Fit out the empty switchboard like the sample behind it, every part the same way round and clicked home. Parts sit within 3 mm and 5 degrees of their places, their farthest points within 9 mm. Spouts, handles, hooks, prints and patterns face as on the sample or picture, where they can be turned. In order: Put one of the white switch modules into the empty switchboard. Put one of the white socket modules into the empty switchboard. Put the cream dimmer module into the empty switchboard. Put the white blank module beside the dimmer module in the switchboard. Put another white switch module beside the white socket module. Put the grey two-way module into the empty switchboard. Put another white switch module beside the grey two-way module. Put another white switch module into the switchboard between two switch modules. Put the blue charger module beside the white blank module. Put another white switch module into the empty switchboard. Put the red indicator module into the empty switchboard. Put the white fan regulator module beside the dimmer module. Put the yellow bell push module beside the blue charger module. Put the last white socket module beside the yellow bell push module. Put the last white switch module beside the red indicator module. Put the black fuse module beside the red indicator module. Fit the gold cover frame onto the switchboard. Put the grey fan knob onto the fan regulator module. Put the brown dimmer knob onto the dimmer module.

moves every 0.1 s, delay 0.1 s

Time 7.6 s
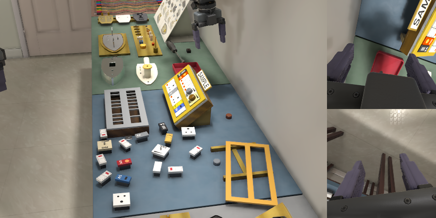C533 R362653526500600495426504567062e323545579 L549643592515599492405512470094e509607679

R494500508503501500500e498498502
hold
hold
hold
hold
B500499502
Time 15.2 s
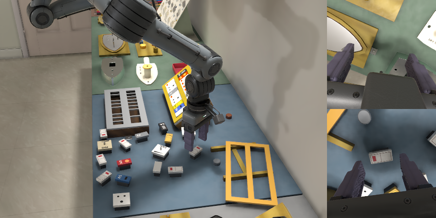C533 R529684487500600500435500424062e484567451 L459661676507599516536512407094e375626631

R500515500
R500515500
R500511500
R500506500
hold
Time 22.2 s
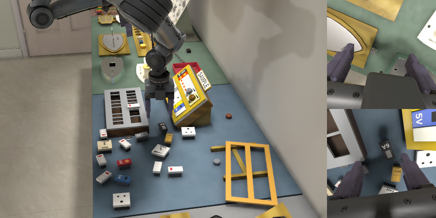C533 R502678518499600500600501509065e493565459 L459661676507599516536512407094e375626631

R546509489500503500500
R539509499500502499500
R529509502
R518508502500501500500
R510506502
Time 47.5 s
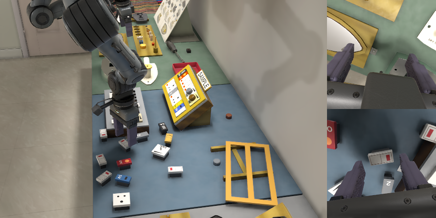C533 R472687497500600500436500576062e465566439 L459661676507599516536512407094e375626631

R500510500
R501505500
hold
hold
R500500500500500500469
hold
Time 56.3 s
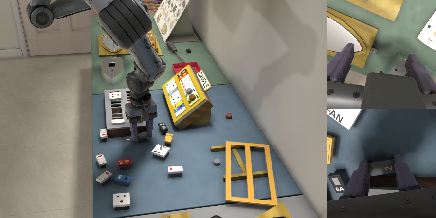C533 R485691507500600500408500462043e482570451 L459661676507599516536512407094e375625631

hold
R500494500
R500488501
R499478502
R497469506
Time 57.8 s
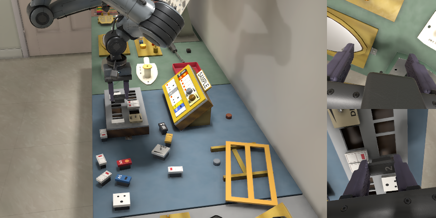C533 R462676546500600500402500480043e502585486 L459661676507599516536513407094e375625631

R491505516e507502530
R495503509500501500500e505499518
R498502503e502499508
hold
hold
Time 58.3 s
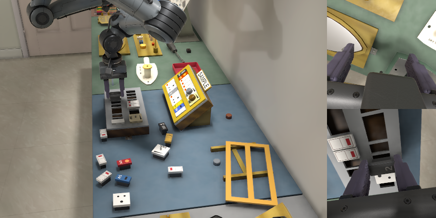C533 R457678554500600500401500483043e504588501 L459661676507599516536512407094e375625631

R500503500
R500506500
R500507499
R500508499
R500510500
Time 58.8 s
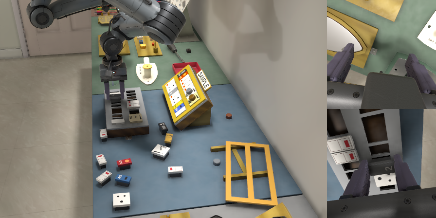C533 R458681554500600500401500483043e504588500 L459661676507599516536512407094e375625631

R499511500
R500511499
R499511499
R499510499
R499508498
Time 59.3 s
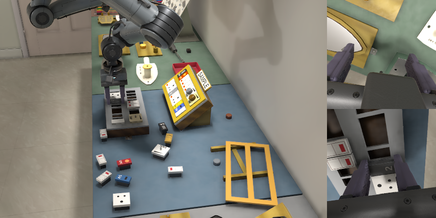C533 R457686554500600501401500483043e502591499 L459661676507599516536512407094e375625631

R499508498
hold
hold
R499505499
R500503500500500500510
R500502500
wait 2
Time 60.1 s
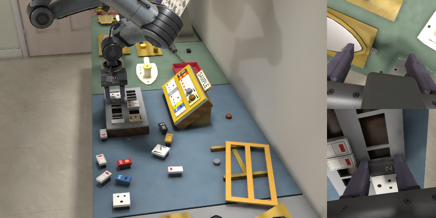C533 R457686554500600500401500483043e502591499 L459661676507599516536512407094e375626631

hold
hold
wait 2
R499495500
R499490497500500500510
R500488484500498500500
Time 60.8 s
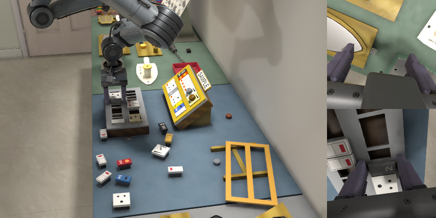C533 R457685554500600500401500483053e502591499 L459661676507599516536512407094e375626631

R501489468500495500500e501484468
R501493453500492500500e494479450
R500498444500489500500e484475435
R500501441500487500500
R500501440500485500500
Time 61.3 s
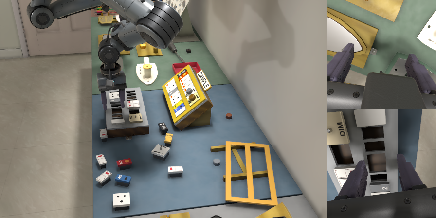C533 R458681535500600500404500472053e499581477 L459661676507599516536512407094e375626631

R500501441500485500500
R499502442500484500500
R500502443501484500500e433468446
R500502441501484500500e429469456
R500501438500484500500e439467469
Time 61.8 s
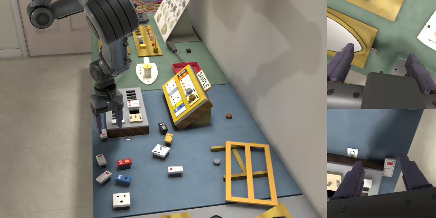C533 R458682502500600500416500446063e471563441 L459661676507599516536512407094e375626630

R502501438500484500500e451470481
R502502442500486499500e463474487
R500502447500488499500
R499502456500491500500
R501502466500494500500
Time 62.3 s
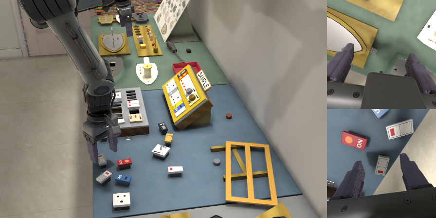C533 R458683469500600501434500425063e446547431 L459661676507599516536512407094e375626631

R501503477499496500500
R500503487
R500503495
R500501499500500500500
hold
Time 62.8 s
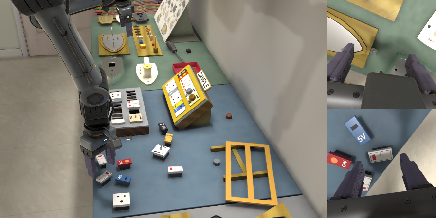C533 R458684458500600500439500421063e443545430 L459661676507599516536512407094e375625631

hold
R500506500
R499512501
R499514501
R500514500
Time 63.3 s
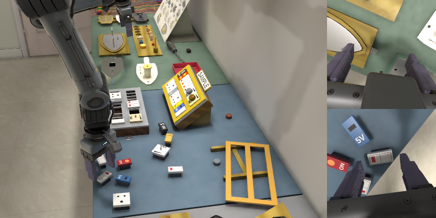C533 R458687458500600500439500421063e445547431 L459661676507599516536512407094e375625631

R500510500
R500505500
hold
hold
R500500500500500500469
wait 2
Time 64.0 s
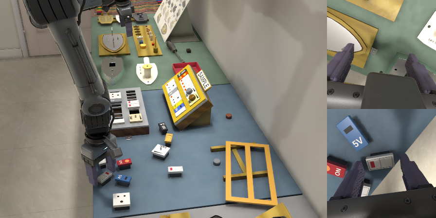C533 R458691458500600500439500421063e449550431 L459661676507599516536512407094e375625631

hold
hold
hold
hold
hold
R500494500
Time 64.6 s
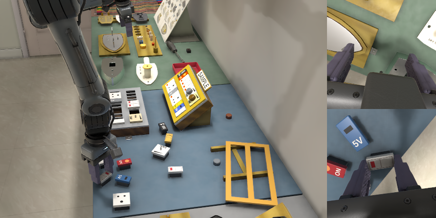C533 R458691458500600500439500421043e449550431 L459661676507599516536512407094e375625631

R500487502500499500500
R500479508500496500500
R501473517500491500500
R501477531500482500500
R500485544500473500500
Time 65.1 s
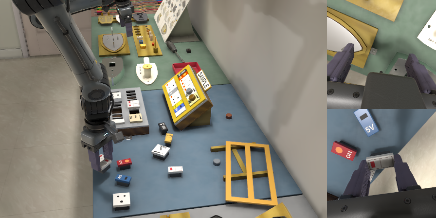C533 R458681463500600500448500415043e443544430 L459661676507599516536512407094e375625631

R500492549500467500500
R501496547500465500500
R500498544501464500500
R500499543501464500500
R500499542500464500500
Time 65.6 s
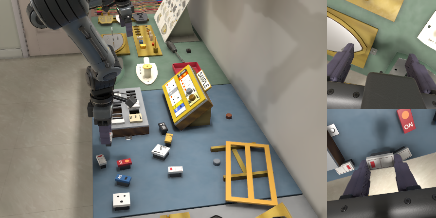C533 R458677487500600500504500400043e453552432 L459661676507599516536512407094e375625631

R501499542500463500500
R501499541500463500500
R500499541500463500500
R500498542500463500500e545530536
R500498543500463501500e548530544
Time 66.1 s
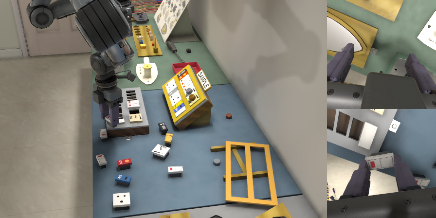C533 R458677512500600501574500433043e471568443 L459661676507599516536512407094e375625631

R501499543500464500500e545529553
R500499544500465500500e541527558
R500499544500468500500
R500500542499471500500
R501502536499477500500
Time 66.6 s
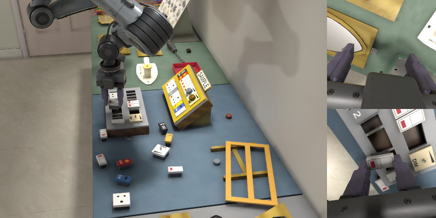C533 R458676535500600501599500488043e494583471 L459661676507599516536513407094e375626631

R500503529500484500500
R499505518500491500500
R499506509500496500500
R500504503501498500500
hold
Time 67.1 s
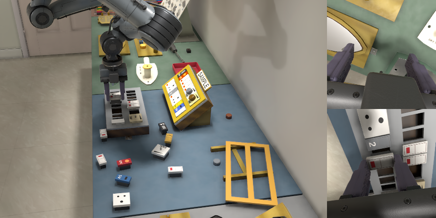C533 R458678548500600500599500516043e501589490 L459661676507599516536512407094e375626631

hold
hold
R500502499
R500505499
R500507499
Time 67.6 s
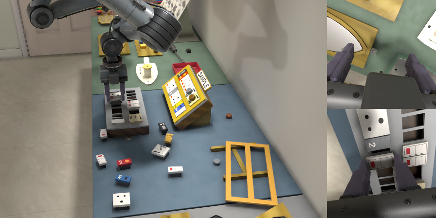C533 R459679548500600501599500517043e500589489 L459661676507599516536512407094e375626631

R500508500
R500510500
R500511500
R500511499
R500511498
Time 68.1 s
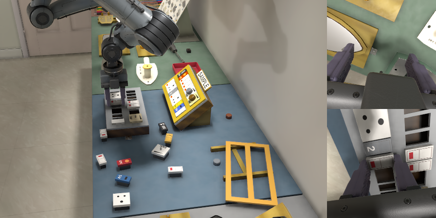C533 R459684548500600501599500516043e499591488 L459661676507599516536512407094e375626631

R499510498
R499508498499500500500
R499508498
hold
hold
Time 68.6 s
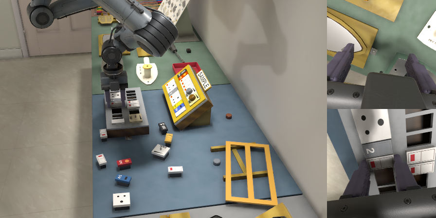C533 R459686548500600501599500516043e498592488 L459661676507599516536512407094e375625631

R499505498
R500502499499500500510
hold
hold
hold
hold
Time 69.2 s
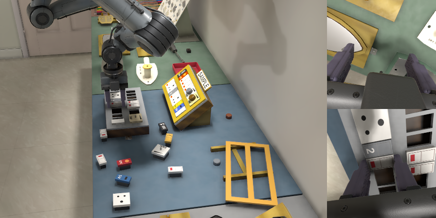C533 R459686548500600500599500517047e498592488 L459661676507599516536512407094e375626631

hold
hold
hold
R500494500
R499489498500502500509
R498488489500510500500
